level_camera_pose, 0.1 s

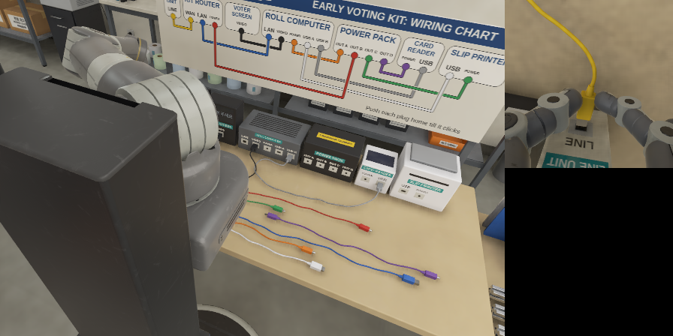R -352 722 1092, 6 99 9, -97 3 24, 11, tips 0 -19 175, 30 95 176, 0 16 177, -30 95 177. Base. Camera 775, 4 66 75, 100 -6 0
R412680523506599509403503524011t500500500i500500500m500500500r500500500 B500500500

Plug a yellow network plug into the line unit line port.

R412680524505599509403503524000t500510496m500485494
